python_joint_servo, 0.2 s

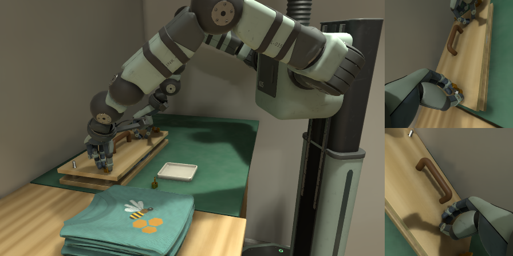R joints 119 15 47 114 60 22 19, 504 -129 58, 0 0 -100, 96 -26 0, 8, tips 12 30 103, 20 51 104, 5 51 104, -8 34 55. L joints 119 12 14 79 -17 -22 -57, 595 112 65, 1 0 -100, -51 86 0, 16, tips 22 -26 104, 18 -57 106, 5 -52 105, -8 -35 49. Torso joints 682. Base. Camera 450 785 378, -12 -94 -31, -99 13 -1
right.servo_j([2.086, 0.265, 0.819, 1.984, 1.043, 0.382, 0.327])
right.gripper.move(0.008)
right.move_thumb(0.012, 0.030, 0.103)
right.move_index(0.020, 0.051, 0.104)
right.move_middle(0.005, 0.051, 0.104)
right.move_ring(-0.008, 0.034, 0.055)
left.servo_j([2.074, 0.207, 0.236, 1.387, -0.295, -0.391, -0.996])
left.gripper.move(0.016)
left.move_thumb(0.022, -0.026, 0.104)
left.move_index(0.018, -0.057, 0.106)
left.move_middle(0.005, -0.052, 0.105)
left.move_ring(-0.008, -0.035, 0.049)
torso.move(0.682)
base.move(0.000, 0.000, 0.000)

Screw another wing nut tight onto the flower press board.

right.servo_j([2.066, 0.261, 0.807, 1.978, 1.037, 0.393, 0.326])
right.move_thumb(0.013, 0.031, 0.103)
right.move_index(0.020, 0.053, 0.105)
right.move_middle(0.006, 0.053, 0.106)
left.servo_j([2.023, 0.208, 0.231, 1.279, -0.381, -0.541, -1.093])
left.gripper.move(0.014)
left.move_thumb(0.013, -0.027, 0.104)
left.move_index(0.020, -0.053, 0.105)
left.move_middle(0.005, -0.053, 0.105)
left.move_ring(-0.008, -0.034, 0.052)
